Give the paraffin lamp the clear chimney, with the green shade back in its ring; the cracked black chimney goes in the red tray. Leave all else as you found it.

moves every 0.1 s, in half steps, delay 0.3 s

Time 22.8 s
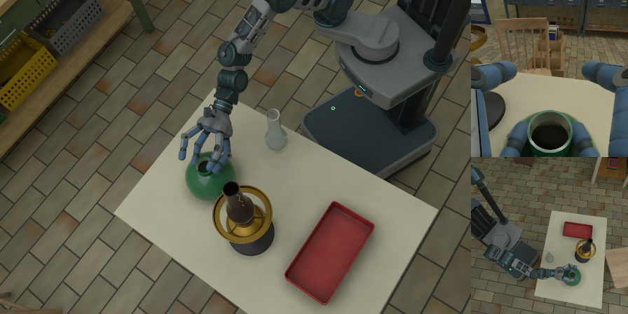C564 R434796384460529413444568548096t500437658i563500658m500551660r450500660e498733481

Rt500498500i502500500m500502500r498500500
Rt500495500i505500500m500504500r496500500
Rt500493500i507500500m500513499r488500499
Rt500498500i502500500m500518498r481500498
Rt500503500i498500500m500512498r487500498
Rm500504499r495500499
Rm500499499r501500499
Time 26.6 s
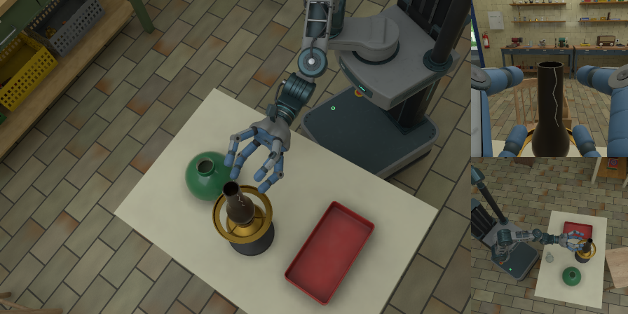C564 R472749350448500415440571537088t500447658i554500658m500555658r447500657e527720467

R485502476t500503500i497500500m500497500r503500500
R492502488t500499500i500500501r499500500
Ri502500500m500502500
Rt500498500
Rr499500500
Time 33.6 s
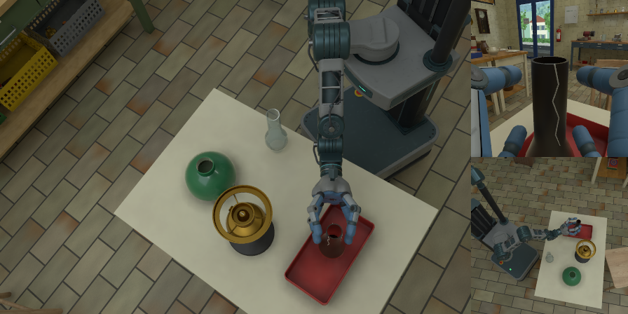C564 R524795326494500400429571504097t500442657i558500657m500558657r442500657e530740438

R502472529
R503454546
R501440553
R501424551
R503410546
R499400535
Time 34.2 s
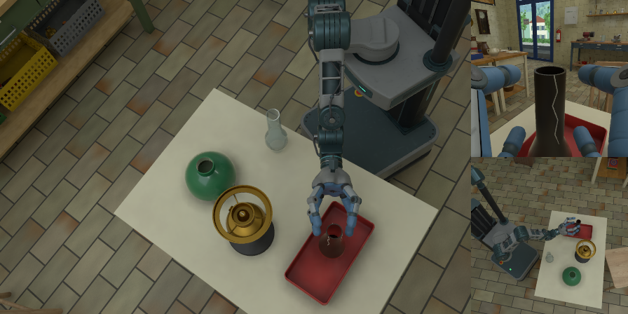C564 R525787333494500400429571504097t500442657i558500657m500558657r442500657e531732448

R492400529
R484416546
R475434570
R465456597500502500500
R460476614500504500500
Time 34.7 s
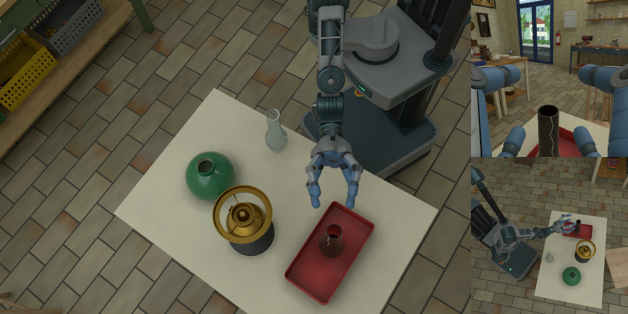C564 R524763344494500400429571504097t500442657i558500657m500558657r442500657e531719470

R458490624
R455496625500502500500
R454500623500502500500
R454502623500502500500
R453500625500502498500
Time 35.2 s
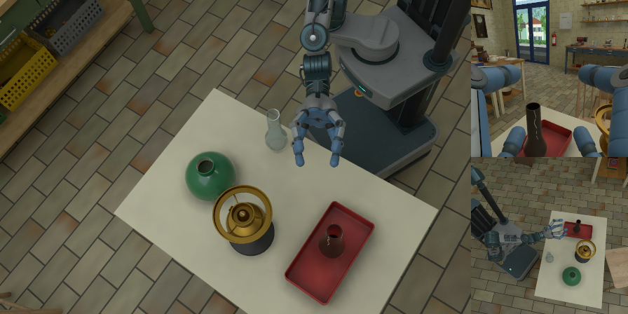C564 R514754373491500400429571506097t500442657i558500657m500558657r442500657e533713497

R453500625500502498500
R456504623498502500500
R454514621498502500500
R457534607498502500500e472522535
R465556591e453536529
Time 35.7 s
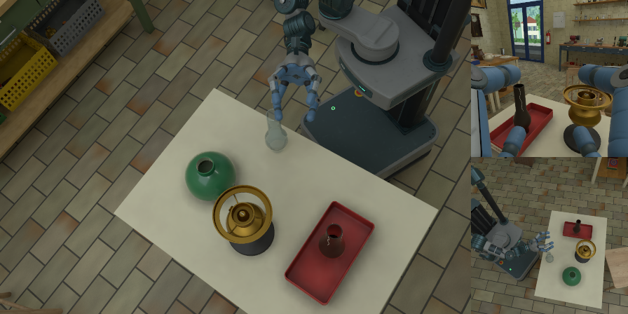C564 R502755407488501401430571509097t500442657i558500657m500558657r442500657e537712515

R475582568500500500500e431552516
R480600545500502500500e427568509
R487598522e438576501
R496584509
R498564502
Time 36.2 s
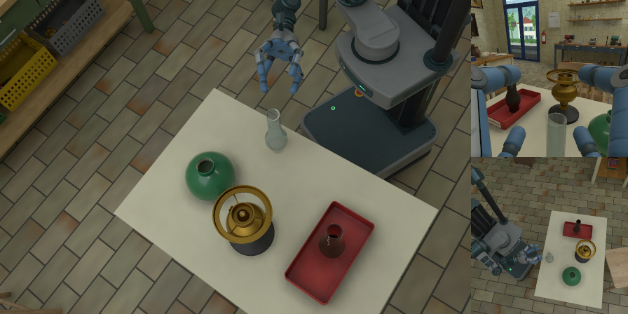C564 R493769431486501401430571510097t500442657i558500657m500558657r442500657e525723521

R500542500
R502522500500500500500
hold
Re528508504
hold
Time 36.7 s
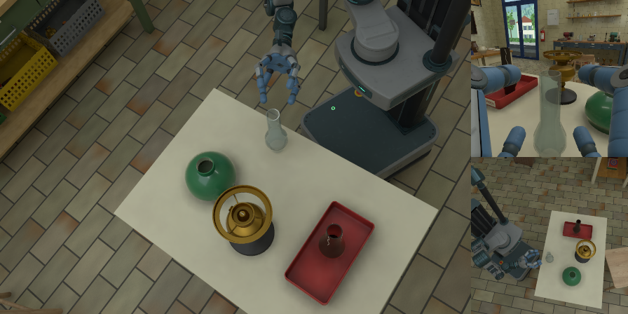C564 R492787433486500401430571510097t500442657i558500657m500558657r442500657e518736520

hold
hold
hold
hold
hold
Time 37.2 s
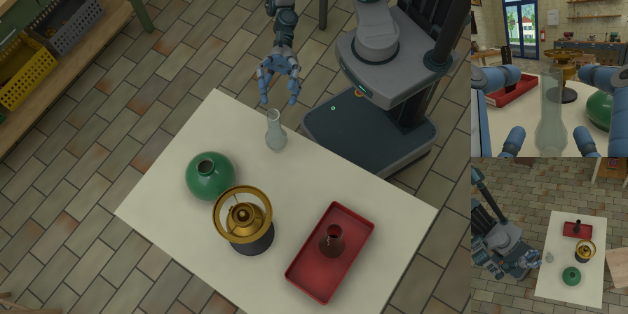C564 R492787433486500401430571510097t500442657i558500657m500558657r442500657e521737521

R502500500
hold
hold
hold
R497510487t500505500i495500500m500495500r505500500
R492522472
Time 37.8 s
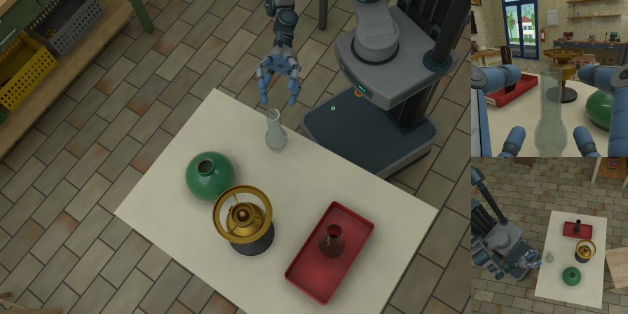C564 R492787433486500401430571510097t500442657i558500657m500558657r442500657e522737521

R490528453t500505500i495500500m500495500r505500500
R490530443t500504500i495500500m500495500r505500500
R490524441
R491514445t500506500i491500499m500491499r509500499e486514458
R493506458t500502500i497500500m500497500r503500500e498508471
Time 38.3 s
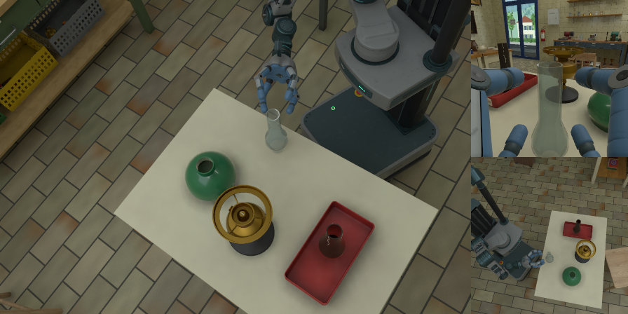C564 R490792424486500401430571510085t500448657i552500657m500553657r447500657e516742514

R496502469t500499500i501500500m500501500r499500500
R497502485
R501498496r498500500
hold
hold
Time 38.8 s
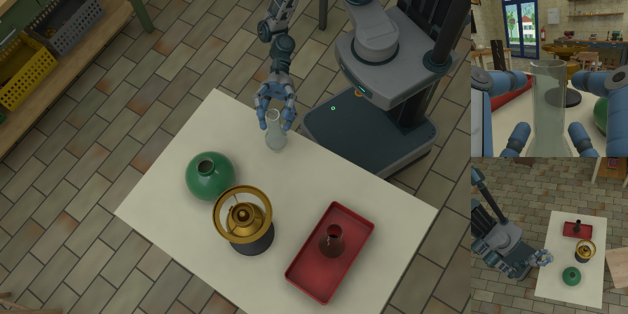C564 R489795414486500401430571510080t500450657i549500657m500549657r451500657e514744507

hold
hold
R498502500
hold
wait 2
Rt500504500i495500500m500496500r505500500
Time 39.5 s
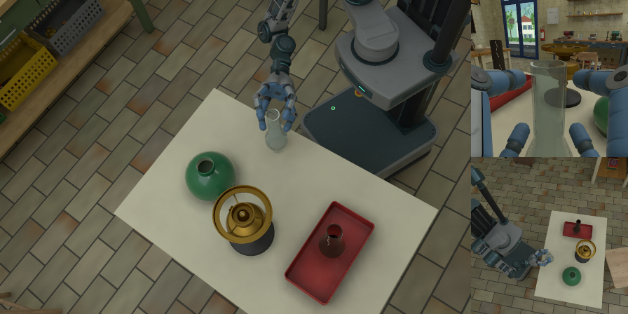C564 R489795414486500401430571510081t500450657i550500657m500550657r450500657e514744506

hold
Rt500504500m500496500
Rt500504500i495500500m500496500r505500500
Rt500504500i495500500m500496500r505500500
Rt500504500i495500500m500496500
Rt500504500i495500500m500496500r504500500
Rt500504500i495500500m500496500r505500500
Rt500504500i495500500m500496500r499500500
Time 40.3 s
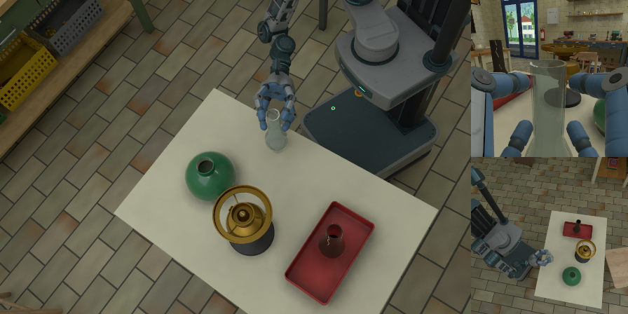C564 R489795414486500401430571510068t500457657i542500657m500544657r458500657e514744506

Rt500501500i501500500m500496500r499500500
Ri497500499m500499500r503500499
Rt500505498i491500497m500494498r511500497
Rt500509497i485500495m500488496r516500495
Rt500510497i484500495m500485495r517500495
R500490500r515500496
R500470500m500487496
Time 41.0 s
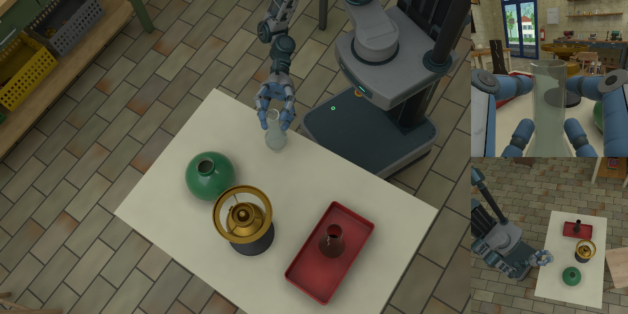C564 R489795414486500401430571510059t500461657i538500657m500539657r461500657e514744506

R498444498
R497420493
R497404487500502500500
R495396476500504500500e562432515
R491396465500506500500
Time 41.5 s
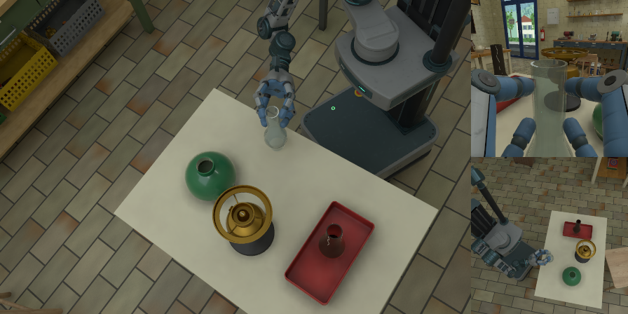C564 R488786413486500401430571510056t500463656i537500657m500538656r462500657e518735508

R488400452500508500500
R482408439500510500500
R479418426500514500500
R475430415500516500500
R473444406500516500500
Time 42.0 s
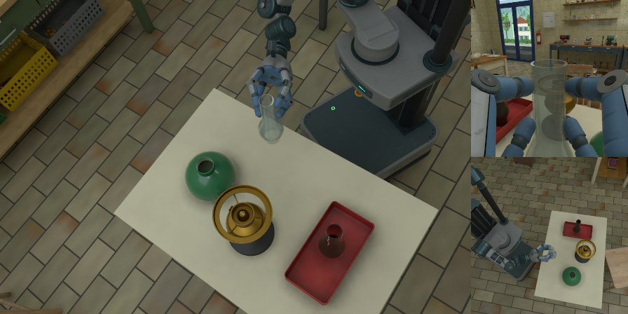C564 R486760404481500402431571513056t500463656i537500657m500538656r462500657e532720510

R470456400500518500500
R470464398500520502500
R471472394500520502500
R469476393500520500500e482526412
R469480393500520500500
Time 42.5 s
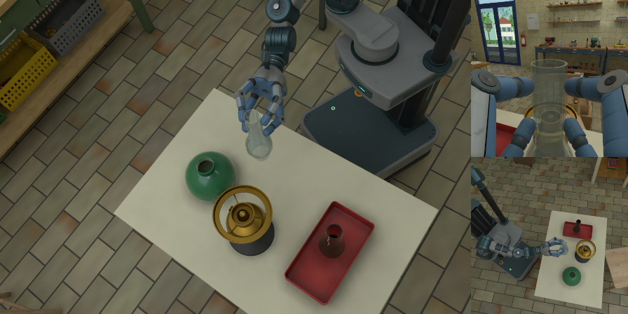C564 R478743380468500405433571522056t500463656i537500657m500538656r462500657e531718498

R473482396500518502500
R473492404500516502500
R478506420500514500500
R485518444500512500500
R492528470
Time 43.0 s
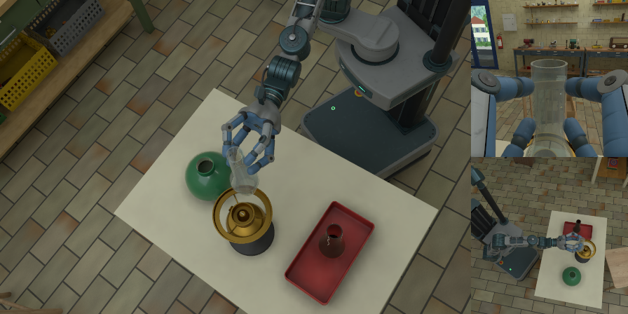C564 R469737352454500411438571533056t500463656i537500657m500538656r462500657e525725474

R496526489
R500514498
hold
hold
hold
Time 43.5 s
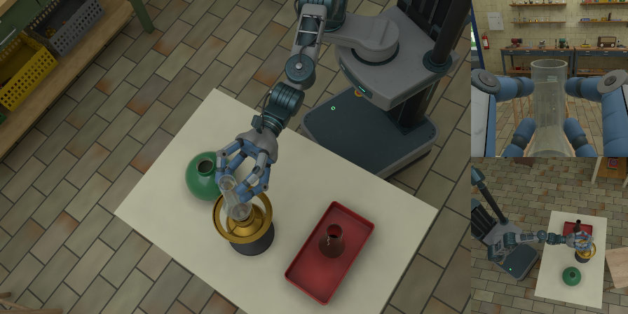C564 R466741342448500415440571537056t500463656i537500657m500538656r462500657e524729464

R500508500
R502514500
R502518500
R500516500
R500516500
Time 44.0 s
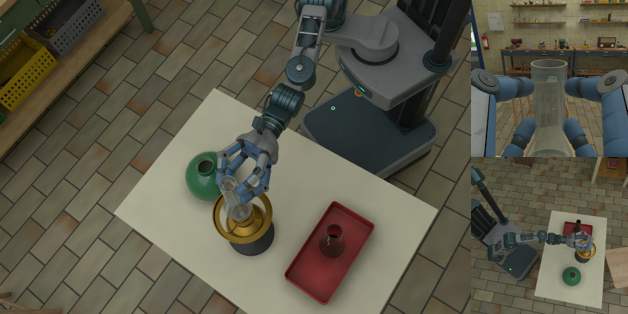C564 R466743342448500415440571537056t500463656i537500657m500538656r462500657e524730464

R500514500
R500516500
R500518500
R500520500
R500518502
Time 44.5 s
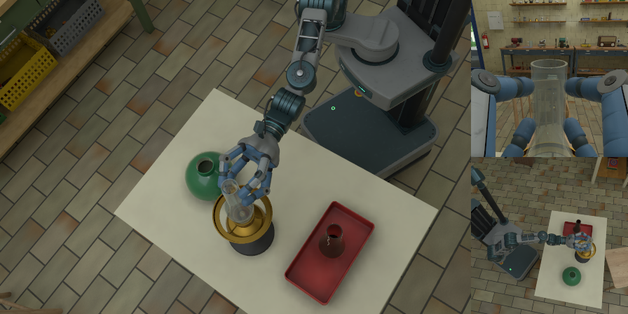C564 R467747342448500415440571537056t500463656i537500657m500537656r462500657e524731463

R500510500
R500506500i486499495r515499495
Ri486499495r514499495
Ri486499496r514499496
Rt500506499i489499497m500490497r511499497
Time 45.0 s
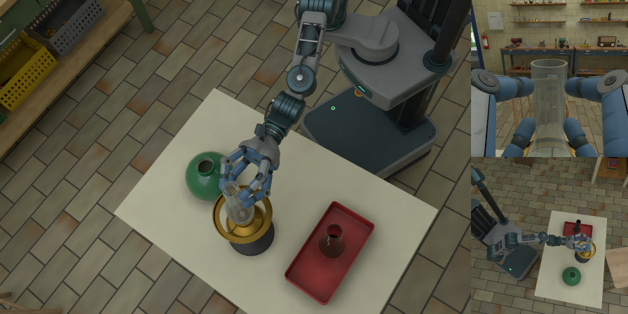C564 R467751342448500415440571536056t500463656i537500657m500537656r462500657e524732462

Rt500502499i496500499m500497499r504500499
Rt500499500i501500500m500501500r499500500
Rt500497500i503500500m500503500r497500500
Rt500495500i505500500m500505500r495500500
Rt500482500i519500500m500518500r482500500
Rt500478501i523500500m500524501r475500500
Rt500484501i518500500m500518501r482500500
Ri509500500m500509500r492500500
hold
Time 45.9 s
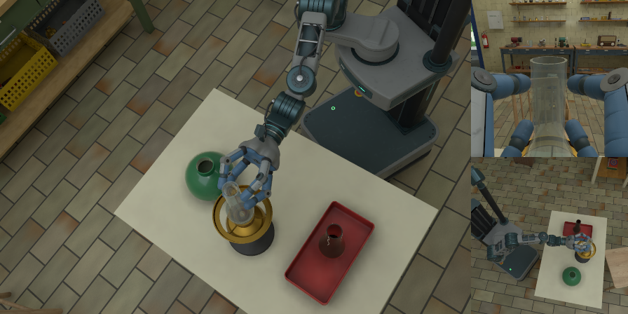C564 R466752342448500415440571537081t500449657i549500657m500549657r450500657e524732463

R502500502
R509496514
R518492530
R529488547
R530490560
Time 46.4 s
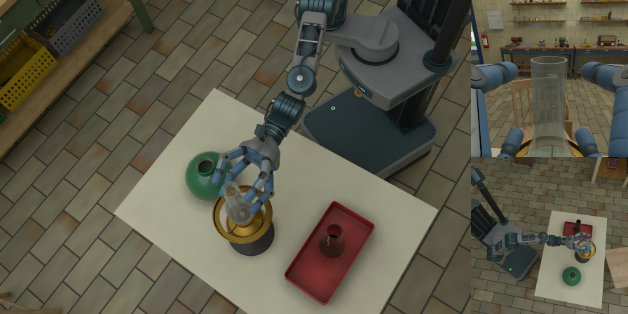C564 R467752343448500415440571537105t500438658i562500657m500562657r438500657e525731464

R519500567502500498500
R499514571505498497500
R474536574509496496500
R454554580511494494500e488498557
R441566584512494492500e479502553
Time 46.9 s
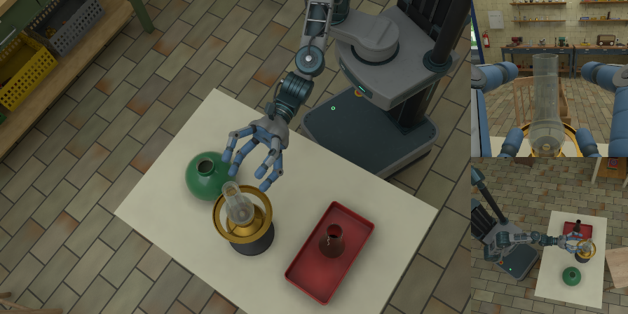C564 R473751359449502414440571537105t500438658i562500657m500562657r438500657e530725478

R439568587512494492500
R437570585512492492500
R437568587511492494500
R440566583511492494500
R443562576511494494500
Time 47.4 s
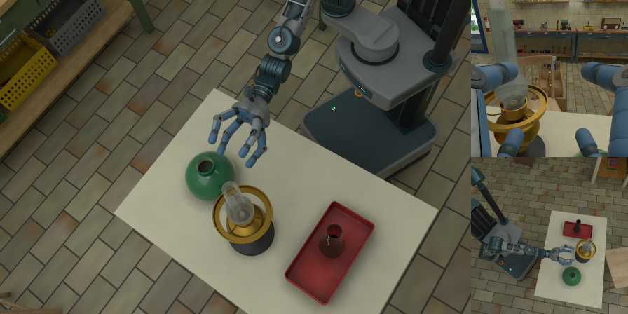C564 R459768381453513413442570542105t500438658i562500657m500562657r438500657e524725491

R450554565511494494500
R460544553509494496500
R471530539505496497500
R482520527504498499500
R491510512
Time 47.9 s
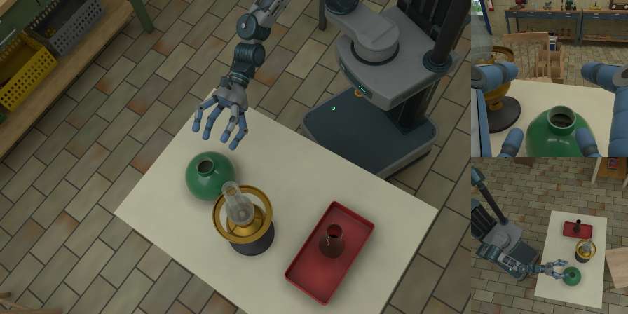C564 R445783400459524412443569545105t500438658i562500657m500562657r438500657e513729498

hold
R498500500
hold
R498502500t500499500i501500500m500501500r499500500
R496508489e499512496
R490516478
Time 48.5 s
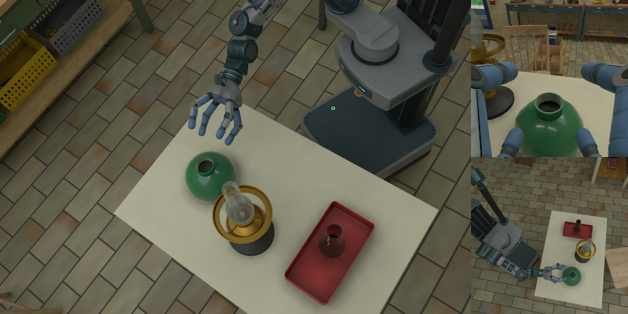C564 R442786403460526412443568546105t500438658i562500657m500562657r438500657e511730500

R487526467
R480530457
R477528452
R477524454
R480518457
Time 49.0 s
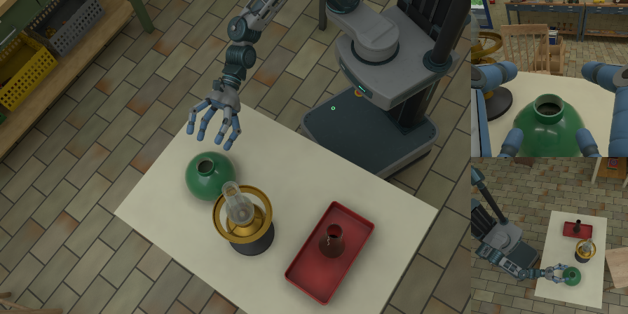C564 R440790398460526412443568546107t500437658i563500657m500563657r437500657e507735495

R484512462
R488508471
R490506479
R494504491
hold
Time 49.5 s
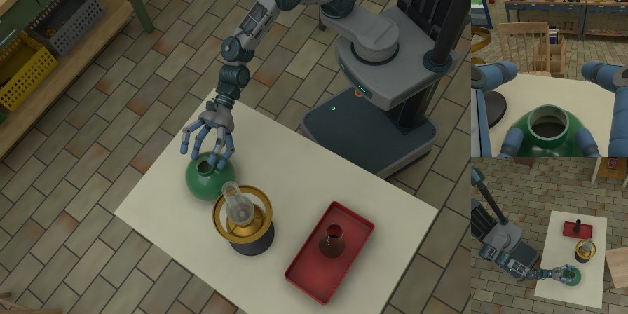C564 R435796386460526412443568546107t500437658i563500657m500563657r437500657e501740486

hold
hold
Rm500489500r511500500
Rm500489501r511500501
Rm500490501r510500501
Rm500491501r509500501
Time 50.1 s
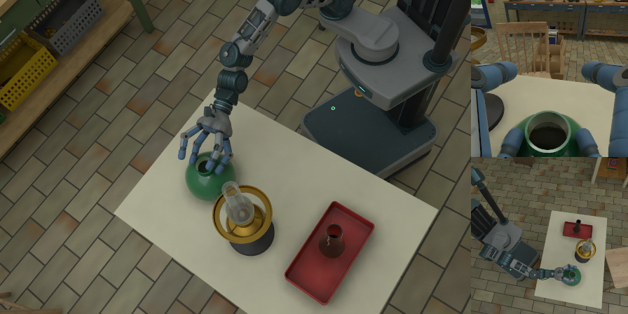C564 R434796384460526412443568546105t500437658i563500657m500561657r439500657e501741485

Rm500491501r510500501
Rm500490500r510500500
R500498500m500489500
hold
hold
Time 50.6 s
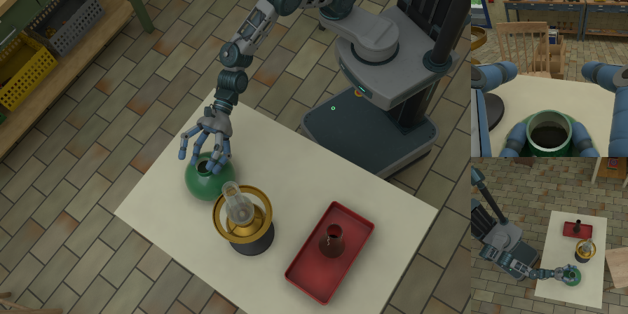C564 R434796384460526412443568546094t500437658i563500657m500550659r448500659e501741485

hold
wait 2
R502496500
hold
R500496500
hold
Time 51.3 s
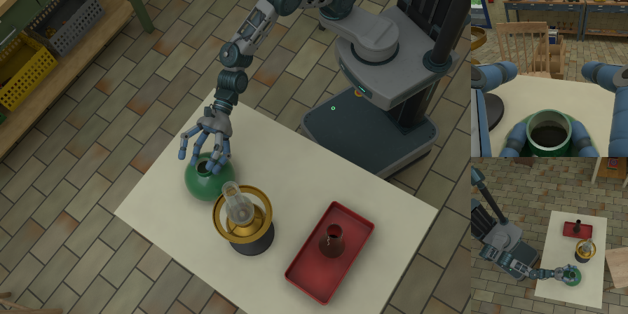C564 R434796384460526412443568546093t500437658i563500657m500549660r448500659e501741485

R500498500
R502488500
R502470500
R500444500
R500418500
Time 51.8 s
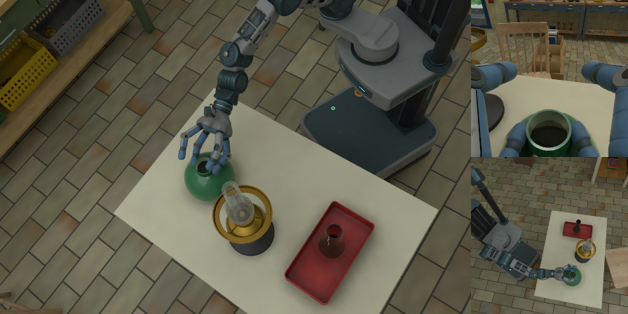C564 R434795384460526412443568546093t500437658i563500657m500549660r448500660e501740485

R500400500
R502390500e526466520
R500386500
R500384502
R500386500
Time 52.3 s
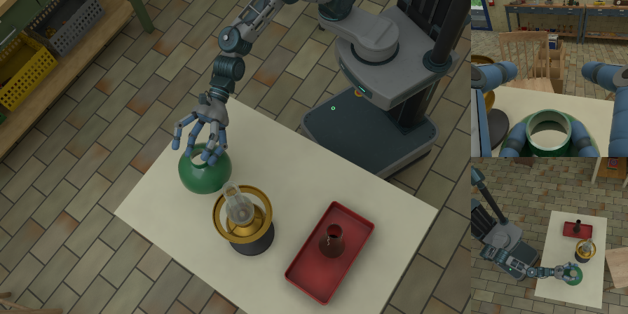C564 R434774384460526412443568546093t500437658i563500657m500549660r448500660e506732489

R500386500
R502384498
R505386495
R506388491
R509388488498502500500e494496480
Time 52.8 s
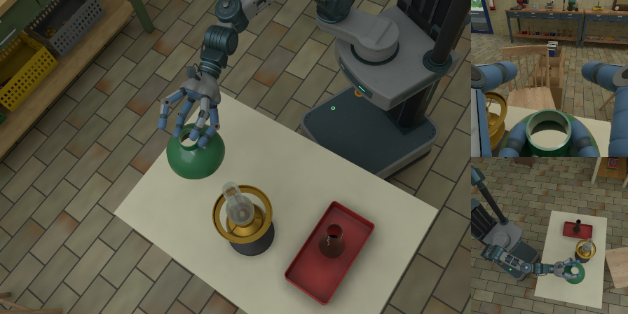C564 R434743384460526412443568546093t500437658i563500657m500549660r448500660e510724491

R514388481
R520390474500502500500
R527396461500504502500
R533408450500504502500
R544422438500506502500
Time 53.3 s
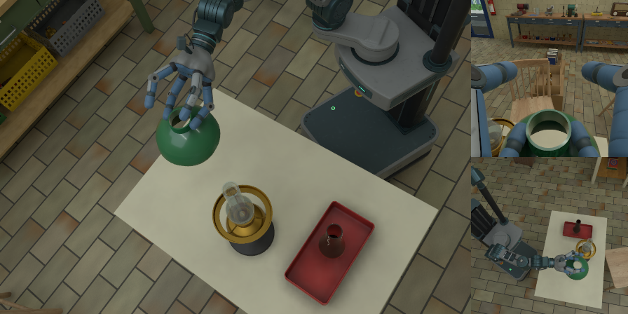C564 R437713380459526413444569547093t500437658i563500657m500549660r448500660e509722484

R553442423500506500500
R561460413498506500500
R562480409498508502500
R561500413500508502500
R558522418500508502500e546500446
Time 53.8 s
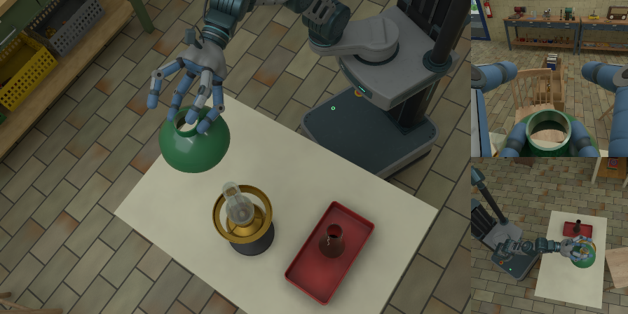C564 R449695362455526414446568549093t500437658i563500657m500549660r448500660e511722464

R550548429
R538572447500506500500
R523580468
R513580484
R505568495
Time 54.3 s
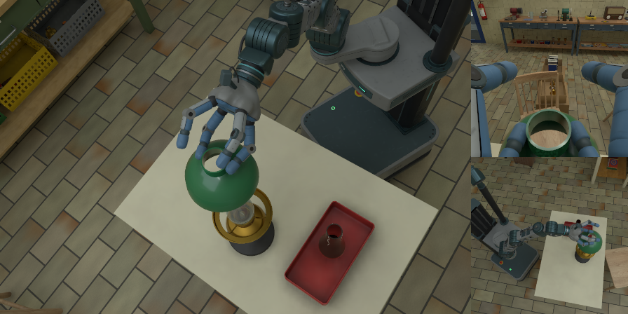C564 R463703342451526417449569552093t500437658i563500657m500549660r448500660e521721453

R502550500
R502530500500500500500
hold
R500500502
hold
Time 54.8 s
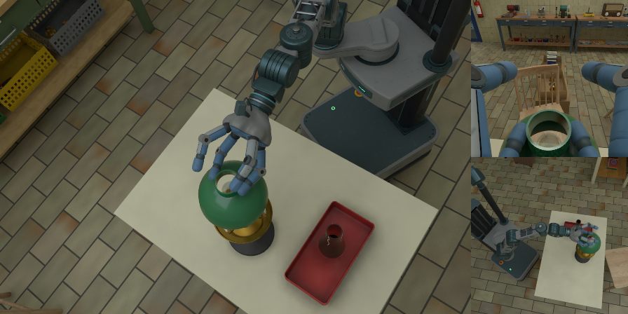C564 R465720339450526417449569552093t500437658i563500657m500549660r448500660e523721458

hold
hold
R502514500
R504532501
R502550500
